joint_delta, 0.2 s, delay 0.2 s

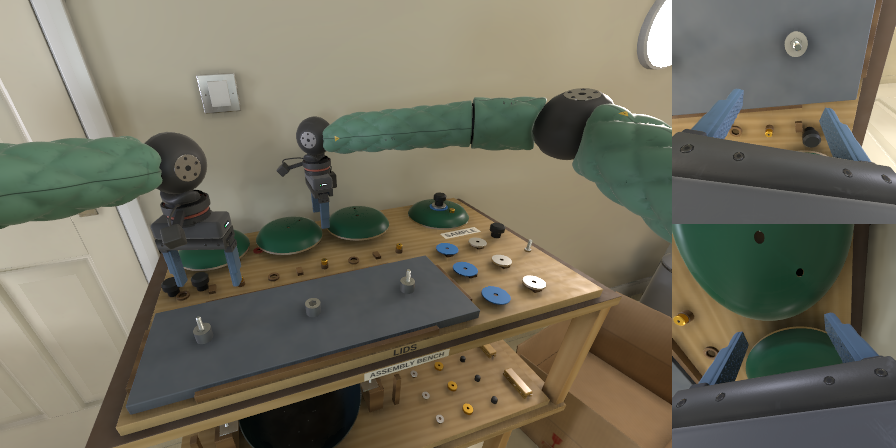R joints 104 17 -103 75 -75 84 -34, 906 34 88, 0 0 -100, 100 0 0, 90. L joints 125 57 -118 118 106 -83 37, 669 295 122, 0 0 -100, 33 95 0, 90. Torso joints 473. Base. Camera 182 187 455, 85 -23 -47, -28 -96 -4

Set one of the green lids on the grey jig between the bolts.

R501500500501500500501500 L454430524403502509256500 B500500500
